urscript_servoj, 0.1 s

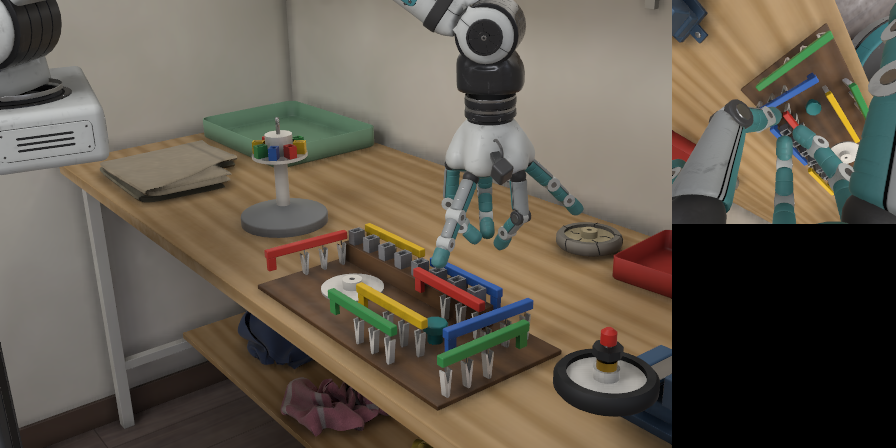R joints 39 52 72 3 55 -144, 582 -406 975, 3 3 -100, -24 97 2, 20, tips 0 -18 147, 112 -36 129, 11 14 146, -10 15 146, -112 -36 129. Torso joints 770. Base. Camera 73 -1281 1387, 31 88 -36, 94 -35 -5
servoj([0.6757, 0.9081, 1.2632, 0.0462, 0.9625, -2.5115])
rq_move(223)
set_thumb([0.000, -0.018, 0.147])
set_index([0.112, -0.036, 0.129])
set_middle([0.011, 0.014, 0.146])
set_ring([-0.010, 0.015, 0.146])
set_little([-0.112, -0.036, 0.129])
set_torso([0.770])
set_base([0.000, 0.000, 0.0000])

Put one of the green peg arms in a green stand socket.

servoj([0.6794, 1.0504, 1.1537, 0.0756, 0.9167, -2.5349])
rq_move(222)
set_index([0.113, -0.036, 0.129])
set_middle([0.011, 0.014, 0.147])
set_ring([-0.010, 0.015, 0.147])
set_little([-0.113, -0.036, 0.129])
set_base([0.000, 0.000, 0.0001])
